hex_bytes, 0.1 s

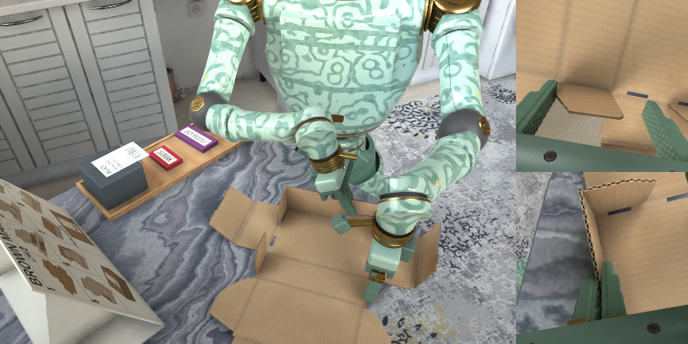R 166 709 700, 39 91 -15, -34 -1 -94, 2. L 182 707 528, -8 99 9, 34 -5 94, 92. Base. Camera 752, -3 65 76, 100 5 0

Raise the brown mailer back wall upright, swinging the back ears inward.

8018087FE8037FF7F2FFE8018287D78008008002C4800800800
